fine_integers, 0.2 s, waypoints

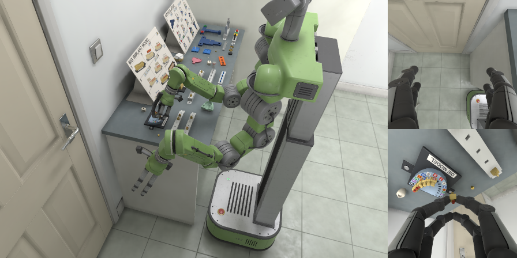R 559 44 84, 37 33 -87, -66 75 0, 7, tips 18 -10 146, 18 13 147, -18 6 145, -18 -5 145. L 443 460 180, 46 0 -89, 0 -100 0, 126, tips 18 74 147, 18 -74 147, -18 -74 147, -18 74 147. Base. Camera 134 1037 1085, 16 -68 -71, -97 -26 3
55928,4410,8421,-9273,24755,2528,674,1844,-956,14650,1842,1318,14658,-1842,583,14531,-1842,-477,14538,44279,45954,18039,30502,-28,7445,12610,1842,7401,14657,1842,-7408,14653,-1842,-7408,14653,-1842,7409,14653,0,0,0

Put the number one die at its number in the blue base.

57622,4303,8445,-7041,25303,1937,0,1847,479,13972,1842,-851,13602,-1842,-1134,13602,-1842,1212,13613,44282,45961,18028,30499,-29,7443,12610,1842,7402,14656,1842,-7410,14652,-1842,-7410,14652,-1842,7410,14652,8,9,0
